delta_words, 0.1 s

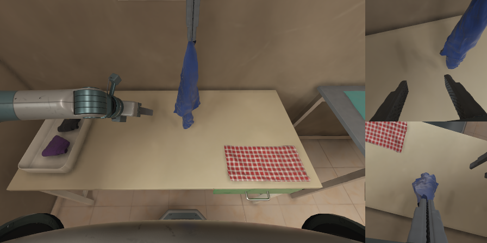R 29 264 523, 0 100 0, -99 0 -13, 2. L -171 519 410, 25 81 53, 96 -15 -22, 71. Base. Head 0 55. Camera 1651, 0 82 57, 100 0 0

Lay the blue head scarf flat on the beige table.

R right 1 up 1 away 7 cw 9 close 2 L right 20 down 7 away 6 tipaway 4 cw 6 B500500500 E501500
